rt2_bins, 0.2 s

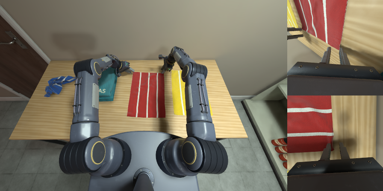R 714 -161 832, 12 30 -95, 99 -1 13, 25. L 699 100 840, 23 -62 -75, 8 78 -62, 25. Base. Head 0 60. Camera 42 0 1590, 49 0 -87, 0 -100 0

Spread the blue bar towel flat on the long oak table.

0 132 127 132 128 123 125 196 127 133 134 128 128 128 190 128 128 128 128 128
